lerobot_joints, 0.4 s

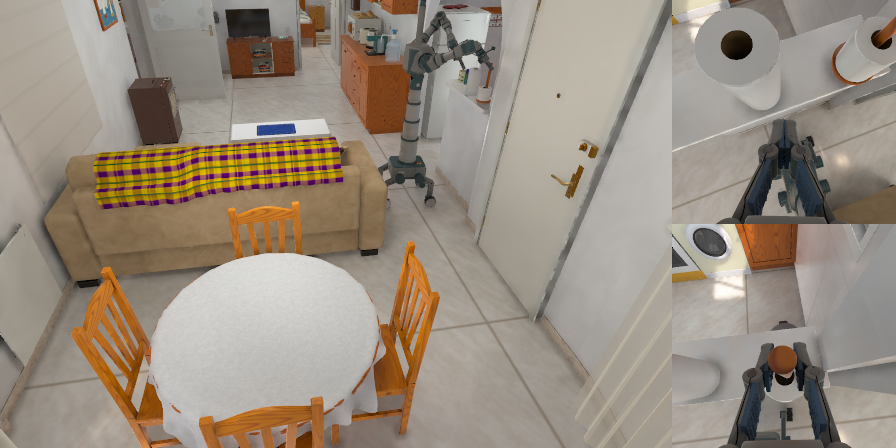R joints 133 44 -122 118 -109 61 -101, 551 -186 1297, 70 1 -72, 2 -100 0, 20. L joints 138 26 -122 133 -99 53 -88, 415 48 1240, 53 -15 -84, -28 -96 0, 0. Torso joints 518. Base. Camera -937 -3504 2190, 6 81 -58, 100 -7 0
{"right_j1.pos": 132.6, "right_j2.pos": 43.9, "right_j3.pos": -122.1, "right_j4.pos": 118.2, "right_j5.pos": -108.5, "right_j6.pos": 61.0, "right_j7.pos": -101.2, "right_grip.pos": 21, "left_j1.pos": 138.1, "left_j2.pos": 26.0, "left_j3.pos": -122.3, "left_j4.pos": 132.5, "left_j5.pos": -99.4, "left_j6.pos": 53.4, "left_j7.pos": -88.1, "left_grip.pos": 0, "t1.pos": 518.3, "forward.pos": 0.0, "left.pos": 0.0, "turn_left.pos": 0.0}

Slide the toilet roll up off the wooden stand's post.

{"right_j1.pos": 133.1, "right_j2.pos": 44.1, "right_j3.pos": -121.7, "right_j4.pos": 118.2, "right_j5.pos": -108.4, "right_j6.pos": 61.3, "right_j7.pos": -101.5, "right_grip.pos": 12, "left_j1.pos": 138.1, "left_j2.pos": 26.0, "left_j3.pos": -122.3, "left_j4.pos": 132.6, "left_j5.pos": -99.4, "left_j6.pos": 53.4, "left_j7.pos": -88.0, "left_grip.pos": 0, "t1.pos": 518.3, "forward.pos": 0.0, "left.pos": 0.0, "turn_left.pos": 0.0}
